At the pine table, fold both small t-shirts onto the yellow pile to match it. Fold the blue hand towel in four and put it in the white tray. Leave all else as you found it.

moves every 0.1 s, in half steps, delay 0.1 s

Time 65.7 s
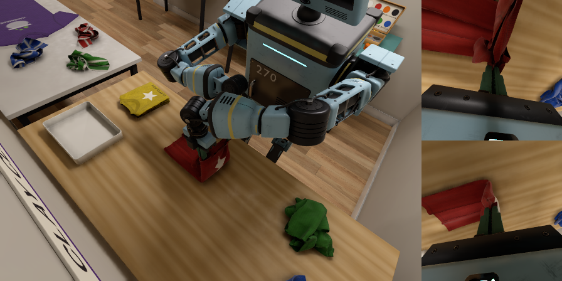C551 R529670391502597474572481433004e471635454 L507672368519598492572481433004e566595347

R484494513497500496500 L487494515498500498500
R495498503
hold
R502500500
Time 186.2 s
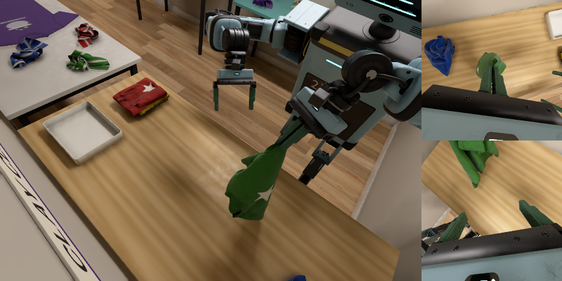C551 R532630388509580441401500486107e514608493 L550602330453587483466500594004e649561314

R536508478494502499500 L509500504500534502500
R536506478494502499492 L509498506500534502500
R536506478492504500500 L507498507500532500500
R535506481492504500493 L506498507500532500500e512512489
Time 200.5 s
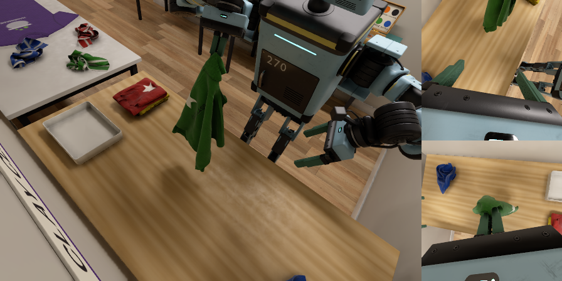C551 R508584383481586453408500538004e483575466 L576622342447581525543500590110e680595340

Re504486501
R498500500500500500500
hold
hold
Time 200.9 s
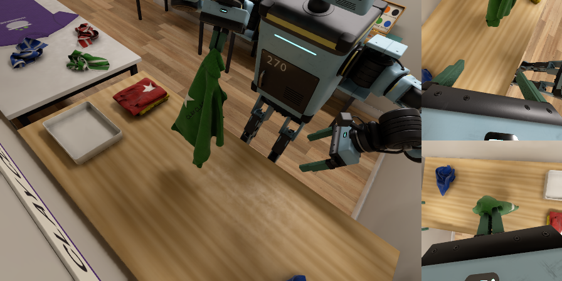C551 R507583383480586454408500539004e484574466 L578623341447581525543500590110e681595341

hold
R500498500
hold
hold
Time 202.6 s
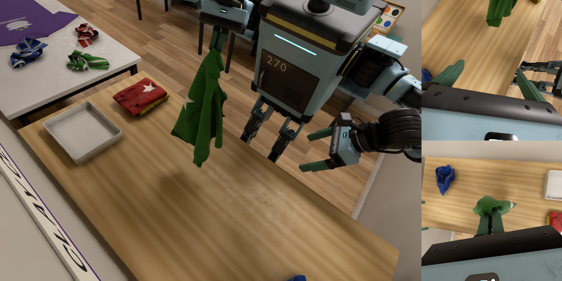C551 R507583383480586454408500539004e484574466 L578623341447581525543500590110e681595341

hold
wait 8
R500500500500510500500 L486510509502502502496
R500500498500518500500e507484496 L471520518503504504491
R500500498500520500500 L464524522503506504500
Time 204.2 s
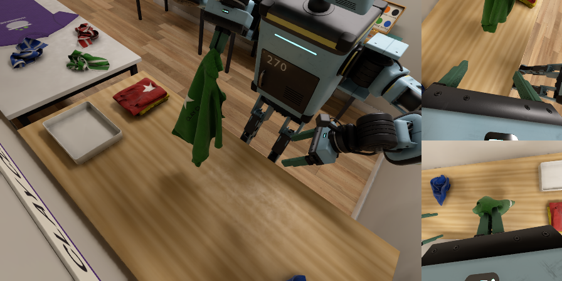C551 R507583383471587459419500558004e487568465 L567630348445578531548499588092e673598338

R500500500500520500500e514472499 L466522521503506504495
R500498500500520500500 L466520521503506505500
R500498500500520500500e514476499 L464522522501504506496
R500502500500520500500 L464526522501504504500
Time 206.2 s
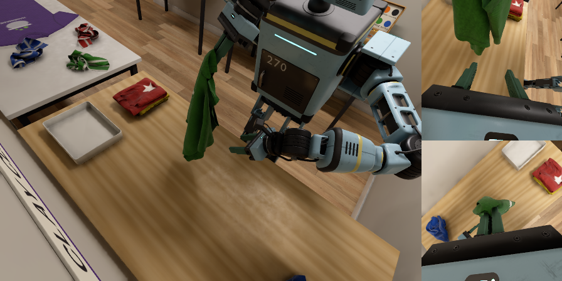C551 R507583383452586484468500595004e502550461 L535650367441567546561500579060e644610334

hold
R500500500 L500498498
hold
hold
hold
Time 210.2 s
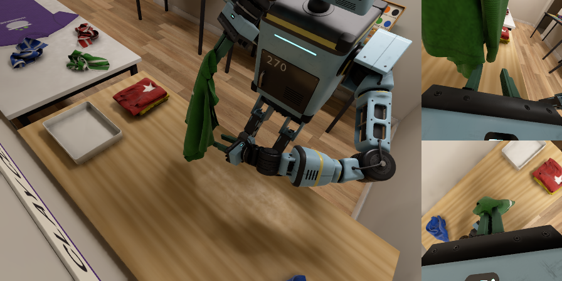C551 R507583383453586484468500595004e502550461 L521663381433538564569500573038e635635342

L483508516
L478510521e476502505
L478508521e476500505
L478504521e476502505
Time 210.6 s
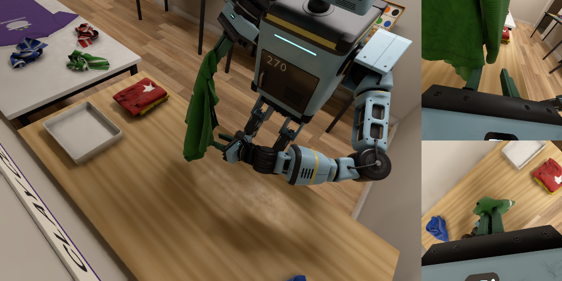C551 R507583383453587484468500595004e502550461 L517665384433538564569500573038e630635343

L477504519e477502507
L477504519e477502507
L478502521e477500507
L480504522e477502507
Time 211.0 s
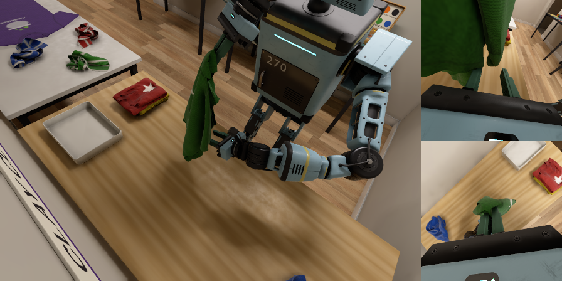C551 R507583383452586484468500595004e502550461 L513666389433538564569500573038e625636344

L479502519e479502508
L488502511e487500505
hold
L500500500
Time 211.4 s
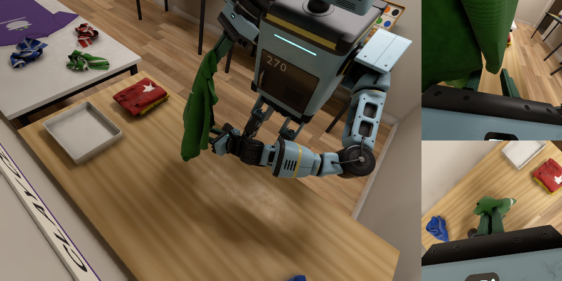C551 R507583383453586484468500595004e502550461 L509666392433538564569500573038e622636345

L500498500500500502462
hold
L500500502500500500500
L500500500
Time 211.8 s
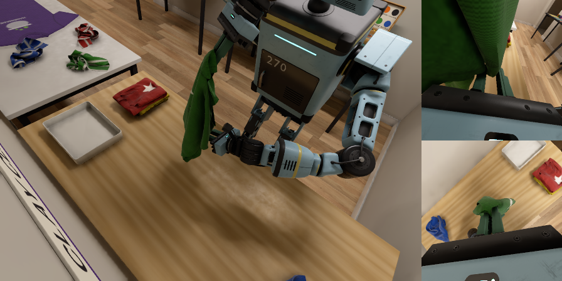C551 R507583383453586484468500595004e502550461 L509666392432537564569500573007e622636346

hold
hold
hold
hold
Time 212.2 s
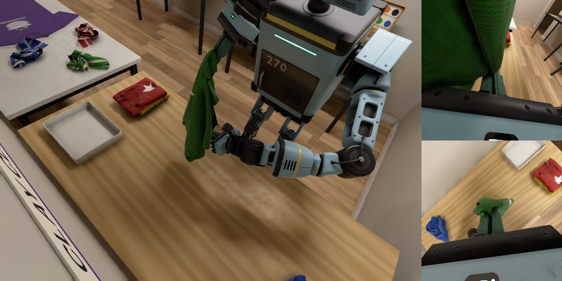C551 R507583383453586484468500595004e502550461 L509666392432538563569500573003e622636346

hold
hold
hold
hold
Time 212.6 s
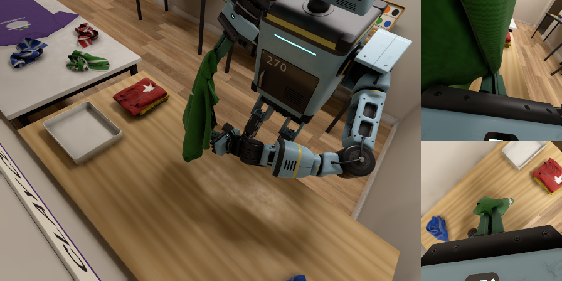C551 R507583383453586484468500595004e502550461 L509666392432538563569500573003e622636346

hold
hold
hold
L513490491498500498500
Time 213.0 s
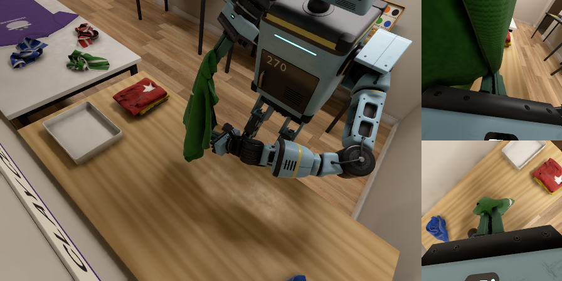C551 R507583383453586484468500595004e502550461 L509666392432538564569500573003e622636346

L525480483497500495500
L530476478495500495500
L530478478495500495500
L530478478495500495500
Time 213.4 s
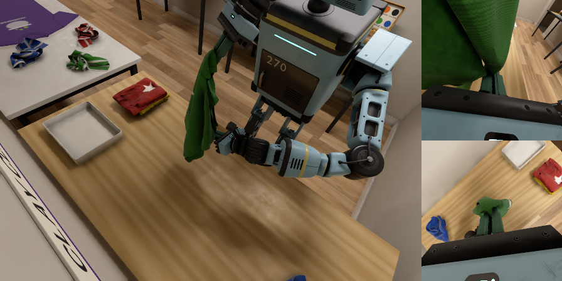C551 R507583383453586484468500595004e502550461 L514662388433541562568500573003e627631342

L530478478494500493500
L531478480494502493500e523464483
L529478480495502495500
L528476478495500495500
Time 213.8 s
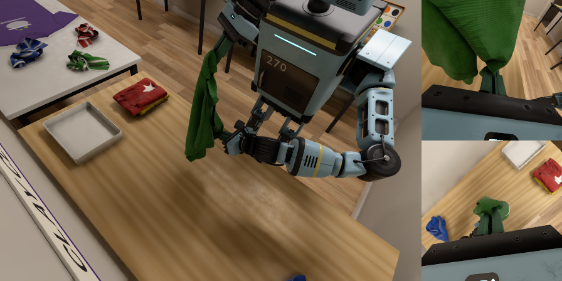C551 R507583383453586484468500595004e502550461 L521657383436547561569500573003e633624338

L529480480495500495500
L518486486
hold
hold
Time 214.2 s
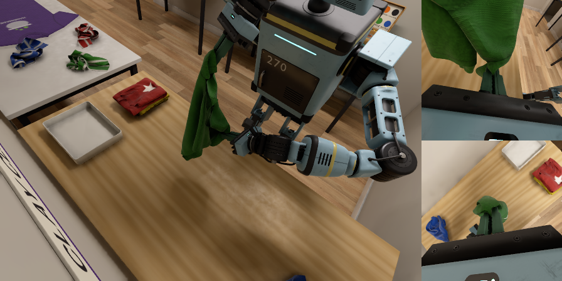C551 R507583383453586484468500595004e502550461 L525654380437550559568500573003e636621337

hold
hold
hold
hold
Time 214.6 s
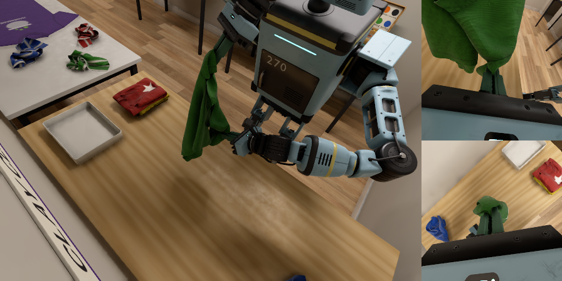C551 R507583383453586484468500595004e502550461 L525654380437550559569500573003e636621337

hold
hold
hold
hold
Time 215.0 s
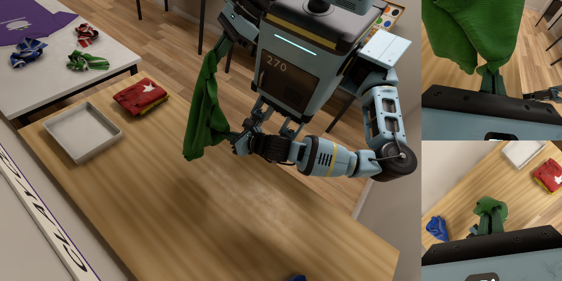C551 R507583383453586484468500595004e502550461 L525654380437550559569500573003e636621337

hold
hold
hold
hold
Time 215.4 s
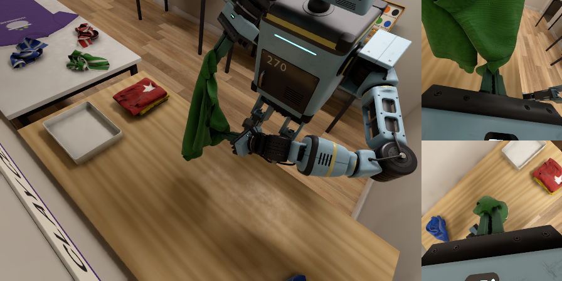C551 R507583383453586484468500595004e502550461 L525654380437550559569500573003e636621337

hold
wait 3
L504498497500500498500
R497500507500496500500 L514484489497500496500
R496502511502490498500 L524468479494500493500
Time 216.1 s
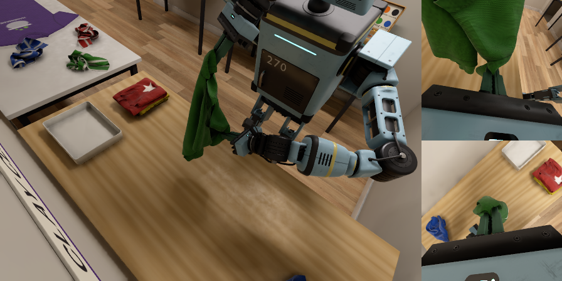C551 R507583383453586484467500595004e501550461 L526654379437551559569500573003e637620336

R495502515502488498500 L529460474492500491500
R495504515502488498500 L531460471492500491500e522458489
R493502516502488498500 L531462471492500491500e523460491
R495502513502488498500 L531462471492502491500e523464493
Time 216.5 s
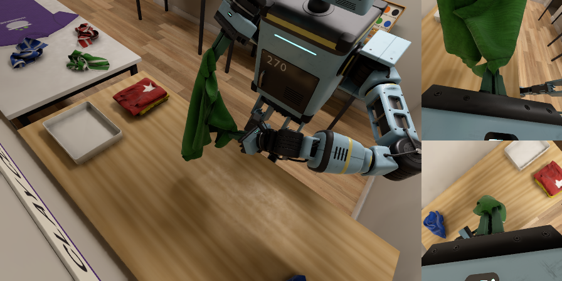C551 R506584386456587480459500591004e497551465 L532645374440557556568500573003e642611334

R495500513501488496500 L529458472493502493500e522466496
R495502515501488496500 L531460473492500491500
R495502515502488498500 L531460473492500491500
R495502515502490498500 L529460474492500491500
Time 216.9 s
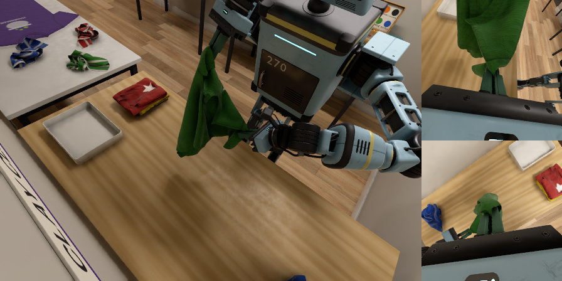C551 R505584389460589477451500587004e493552470 L539637368444564552568500573003e647604333

R493502518502488498500 L524456479492500489500
R492504520502488498500 L517452484489500488500
R490504522502488498500 L514450489489500488500
R490504522502488498500 L514448491489502488500e494456501
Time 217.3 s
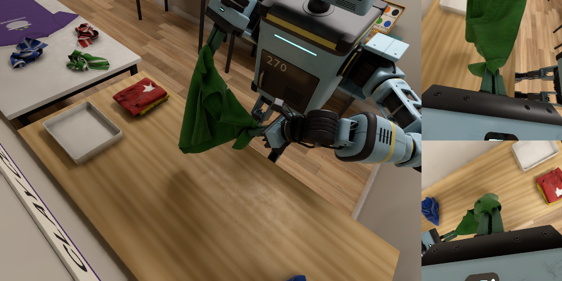C551 R504585393463590475443500582004e490554475 L543627363449572548568500573003e648597333

R490504522502488498500 L516448491489502488500
R492504522502488498500 L516448491487500488500
R492504522504488497500 L514450491487500488500
R490504522504488497500 L514448491489500488500
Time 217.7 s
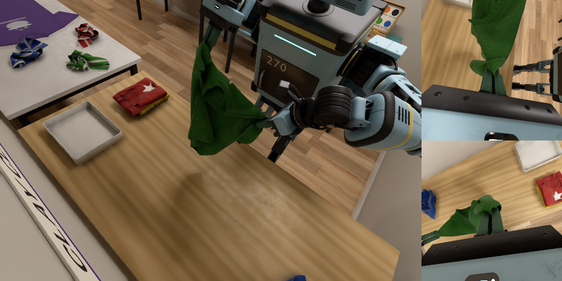C551 R501586399468591473435500576004e486556480 L547614361457581540568500573003e646588334

R490504522502488498500 L514448489489500488500
R490504522502490498500 L516448489489500488500
R492504522502488498500 L516448491489500488500e490454510
R492504522502488498500 L516448491489500488500
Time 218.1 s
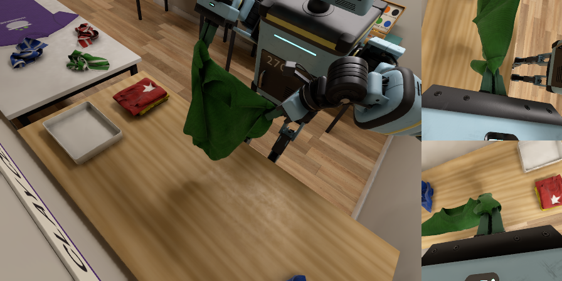C551 R500587403471591472430500571004e483559486 L550604359463586535568500573003e643580335

R490504522502488500500e491504528 L516448489487502488500
R490506522504488499500 L516450489487502488500
R490504522502488498500 L514448489489500488500
R492506522502490498500 L514454489489500488500
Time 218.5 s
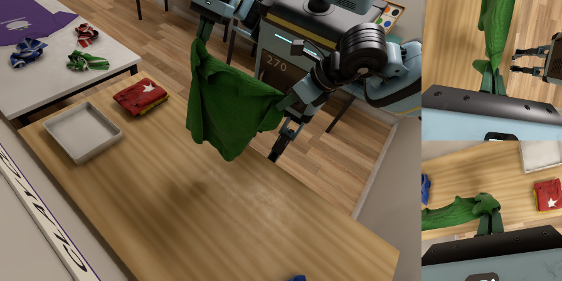C551 R498587408475592471424500565004e481560491 L554593356471592527569500573003e640571338

R495502513502494498500 L509468494493500493500
hold
R500500500
R500498500500500502500
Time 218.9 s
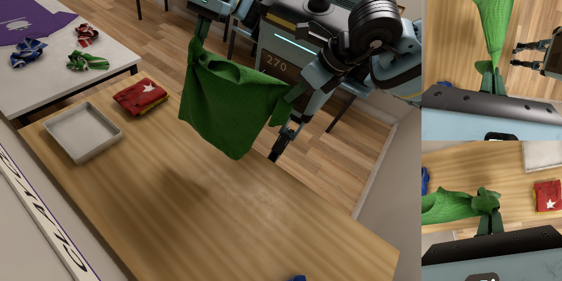C551 R497588410477593470421501562004e480561493 L555588355475594523568500573003e639569339

hold
R500500500
hold
hold
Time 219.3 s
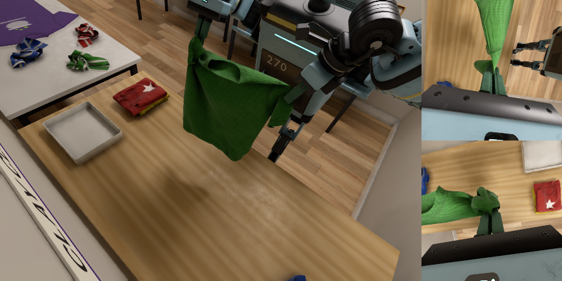C551 R497588410477593470421500562004e480561493 L555588355475594523568500573003e639569339

hold
hold
hold
hold
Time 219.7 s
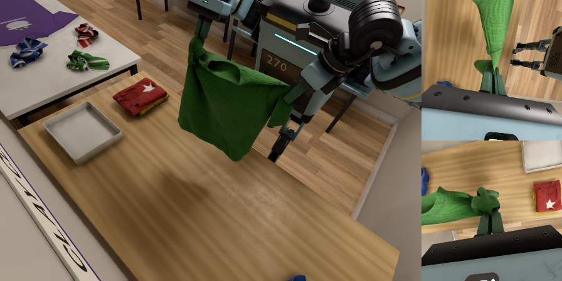C551 R497588410477593470421500562004e480561493 L555588355475594523568500573003e639569339

hold
hold
hold
hold
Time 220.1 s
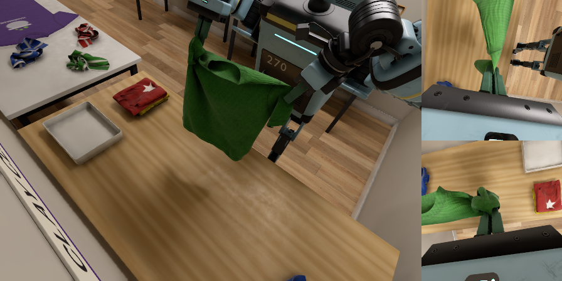C551 R497588410477593470421500562004e480561493 L555588355475594523568500573003e639569339

hold
hold
hold
hold
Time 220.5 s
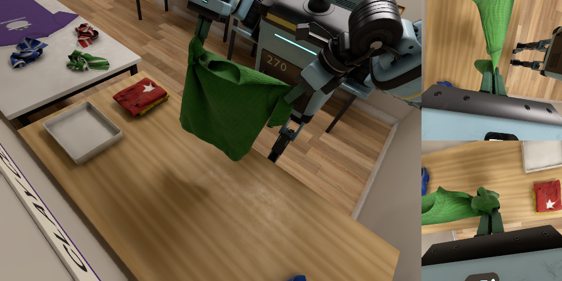C551 R497588410477593470421500562004e480561493 L555588355475594523568500573003e639569339

hold
hold
hold
hold
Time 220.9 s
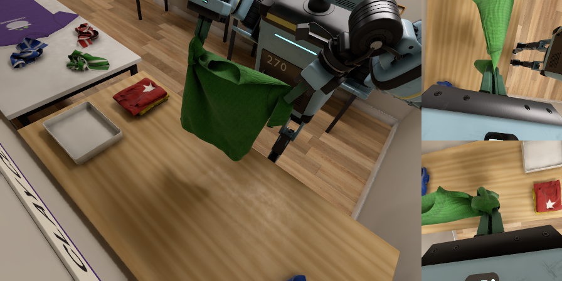C551 R497588410477593470421500562004e480561493 L555588355475594523568500573003e639569339

hold
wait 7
R507506515502510500500 L490506490497510496500
R518510527504522497500 L478510480494522493500
R520512531505526495500 L471514475492526491500
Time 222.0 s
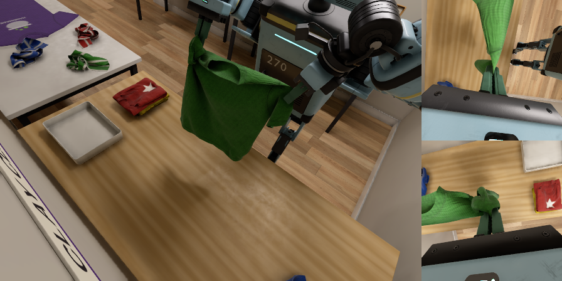C551 R498589412476593472425500566004e480561494 L554589354478595523572500569003e634569340

R522514530505526495500 L469514476491526494500
R524514530505526497500 L469514478491526496500
R528512529505526497500 L469512480491526496500
R530510527503526495500 L468512482489526494500
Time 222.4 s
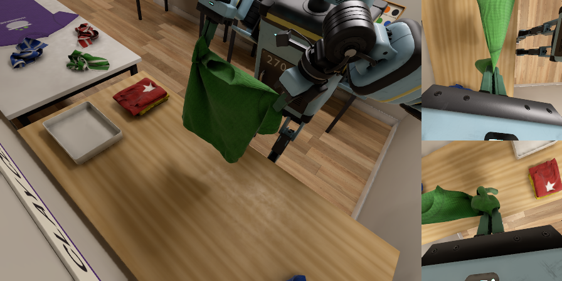C551 R504592419474595481441500581004e481559494 L546592349488597521586500552003e624569342

R529512525503526495500e508486500 L466512484489526494500
R529514525503526495500e510484498 L465512487489526496500e455490521
R531512522503528495500 L465512487489526498500e455492521
R535510519503528495500 L465508489489526498500e454496524
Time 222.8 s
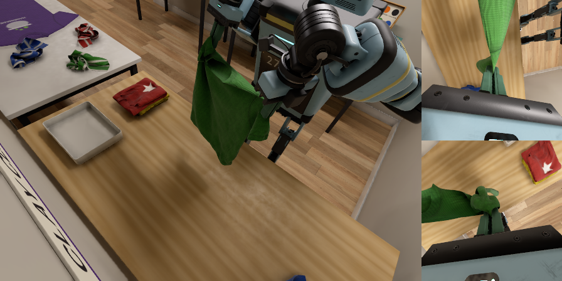C551 R510594423474596487455500590004e483556494 L540594346495599515593499536003e613567347

R535514519505526495500 L464518493489526496500e454504524
R534512516503526495500 L462512495489526498500e454500526
R535514513503526493500 L461514498489526498500e457502527
R537514513501526494500 L461514500490526500500e460500526
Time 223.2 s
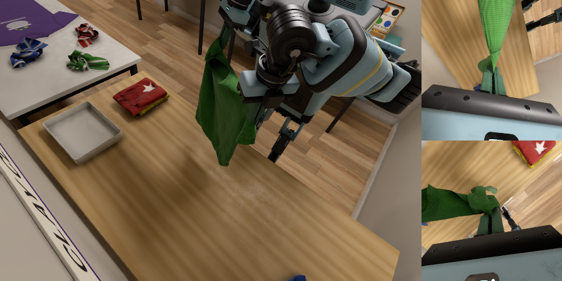C551 R517597427476597494474500597004e485554491 L532597345499600509598499518003e603568352

R537512511501526494500 L462512502488526500500
R538510509501528494500 L462510504488526500500
R538512507501528494500 L462514506488528500500
R538512505501526496500 L463512508488528502500
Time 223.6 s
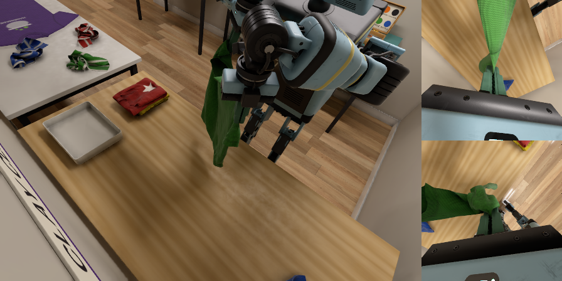C551 R525600429479598499494500600004e487551488 L524600345501600500600499498003e595569358

R537512503501526496500 L461512510488526502500
R539508502501526496500 L462508514490526502500
R539502500500526498500 L464502515490526502500
R538500498500526500500e527474482 L465500517489526504500
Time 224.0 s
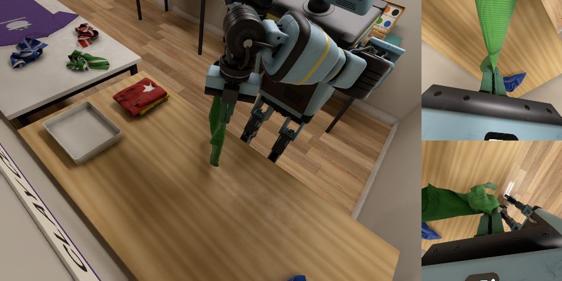C551 R535602429483598503515500599004e491548483 L515602348499600492597499476003e589569364

R538500496500526500500 L465500517489526504500
R538500494500526500500 L465500519491526504500
R536500495500528500500e519492472 L466498521489526506500
R535500493500528500500e513502465 L466500525489526506500
